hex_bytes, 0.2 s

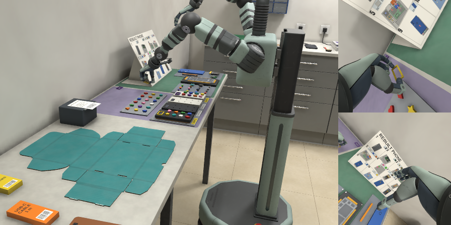R 95 228 2017, 0 100 0, -96 0 27, 81, tips 13 -10 103, 18 89 104, 3 90 105, -11 90 102. L -100 512 1755, 0 100 1, 83 0 -56, 22, tips 13 -16 90, 14 -62 92, 6 -38 54, -9 -35 48. Base. Camera 557, 1 36 93, 100 -4 0

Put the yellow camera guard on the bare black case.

7FC7FF8018008008000008008008008008008008008008008008008007169697FA7E48049C2EB8800800800800800800800800800800800800800800800
